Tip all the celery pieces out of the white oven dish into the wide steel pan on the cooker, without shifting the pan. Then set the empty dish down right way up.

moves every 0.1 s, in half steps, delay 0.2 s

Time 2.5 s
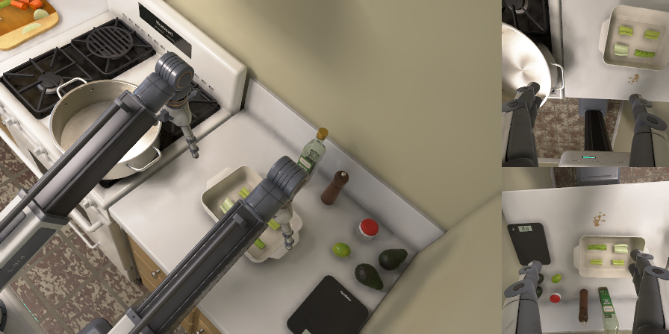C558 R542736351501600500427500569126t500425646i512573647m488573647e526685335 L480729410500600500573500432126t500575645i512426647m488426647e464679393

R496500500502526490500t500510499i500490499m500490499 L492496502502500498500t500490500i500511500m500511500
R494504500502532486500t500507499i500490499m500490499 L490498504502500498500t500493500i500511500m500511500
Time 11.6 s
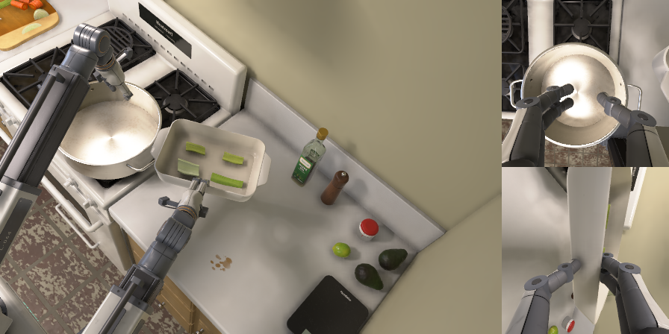C558 R498759388518554583502416554009t500485646i512511647m488511648e475729316 L435741455513597522573506431034t500526646i512475647m488475647e419691419

R464488542514460500500
R464488546516460500500
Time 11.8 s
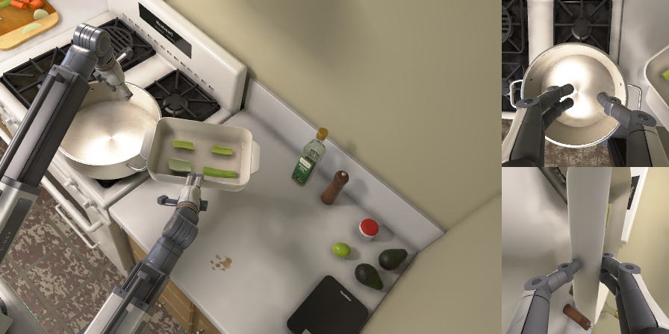C558 R495759393506554584494416554009t500485646i512511647m488511648e479729319 L435741455513597522573506431034t500526646i512475647m488475647e419691419

R462488548516458502500
R460486550514458504500
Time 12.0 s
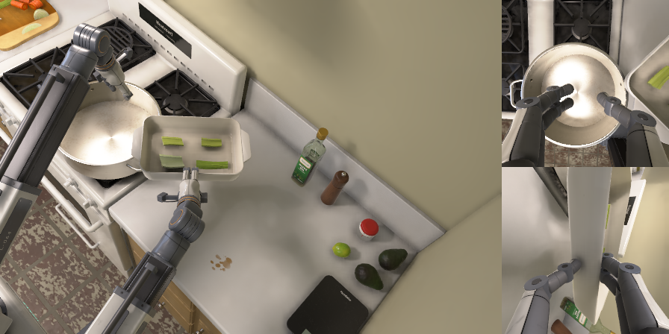C558 R491759398494554584487416553009t500485646i512511647m488511648e482729324 L435741455513597522573506431034t500526646i512475647m488475647e419691419

R460486552514460504500
R458488556514460506500
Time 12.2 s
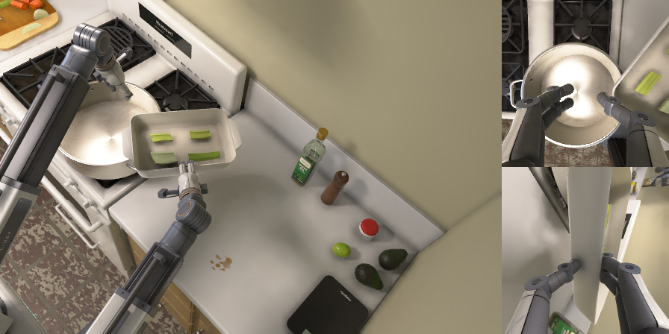C558 R487759403482554582479416550009t500485646i512511647m488511648e486729331 L435741455513597522573506431034t500526646i512475647m488475647e419691419

R458488556514460506500
R462488552512464506500
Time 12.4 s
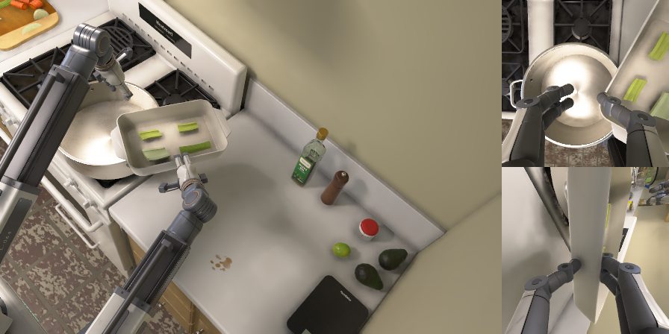C558 R483759409470553579473416547009t500485646i512511647m488511648e488729339 L435741455513597522573506431034t500526646i512475647m488475647e419691419

R468488544512470506500
R474488532512476508500
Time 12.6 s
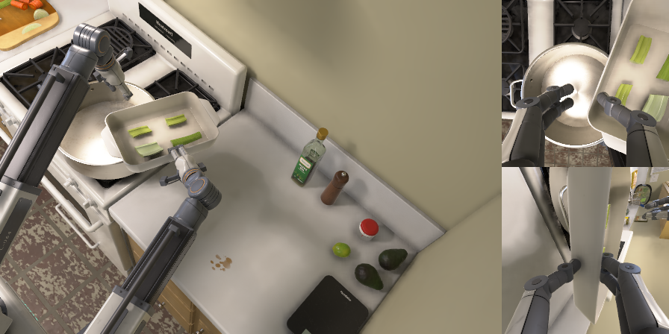C558 R478759415460554574467416543009t500485646i512511647m488511648e491729347 L435741455513597522573506431034t500526646i512475647m488475647e419691419

R482488522512484508500
R490488508512492508500
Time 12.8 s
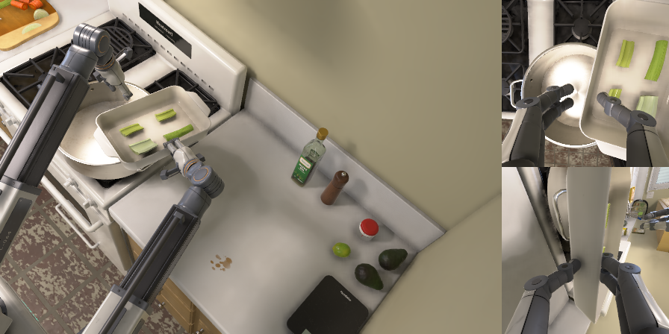C558 R475759420453554570463416539010t500485646i512511647m488511648e492729354 L435741455513597522573506431034t500526646i512475647m488475647e419691419

hold
hold
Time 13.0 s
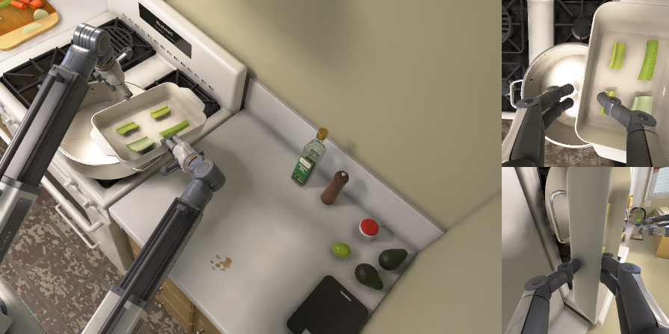C558 R474759421451553569462416538010t500485646i512511647m488511648e493729356 L435741455513597522573506431034t500526646i512475647m488475647e419691419

R500488494514500510500
R500488494516500512500
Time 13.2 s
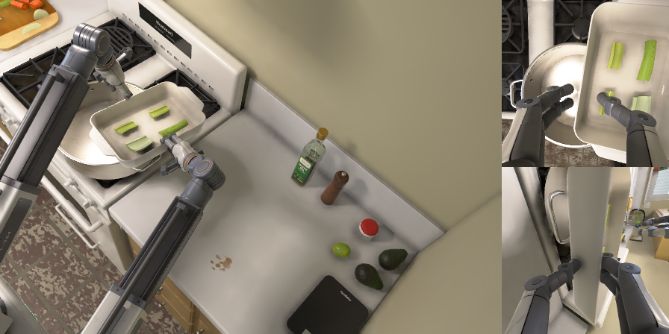C558 R474759421451553569462416538010t500485646i512511647m488511648e493729356 L435741455513597522573506431034t500526646i512475647m488475647e419691419

R500486494516500512500
R500486494514500512500
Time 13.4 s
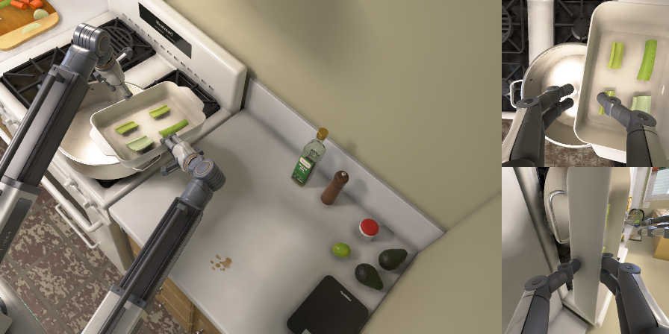C558 R474759421450551570462415536010t500485646i512511647m488511648e493730356 L435741455513597522573506431034t500526646i512475647m488475647e419691419

hold
R498488494512500510500
